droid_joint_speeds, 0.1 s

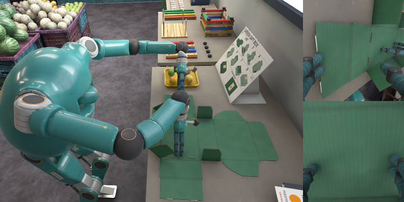R joints 100 37 -74 81 -98 85 -27, 543 -36 17, 0 0 -100, 5 -100 0, 125, tips 0 -72 146, 12 70 147, -12 71 147. L joints 59 65 -23 81 -72 83 -69, 548 265 72, 3 -67 -74, 3 -74 67, 96, tips 0 55 146, 12 -58 146, -12 -58 146. Torso joints 405. Base. Camera 535 -711 790, -12 77 -63, 99 12 -4

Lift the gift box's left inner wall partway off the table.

[0.00, 0.00, 0.00, 0.00, 0.00, 0.00, 0.00, 0.13, 0.000, 0.000, 0.000, 0.000, 0.000, 0.000, 0.000, 0.000, 0.000, 0.14, 0.04, 0.01, 0.18, 0.02, 0.03, 0.28, 0.35, 0.000, 0.000, 0.000, 0.000, 0.000, 0.000, 0.000, 0.014, 0.002, 0.000, 0.000, 0.000, 0.00]
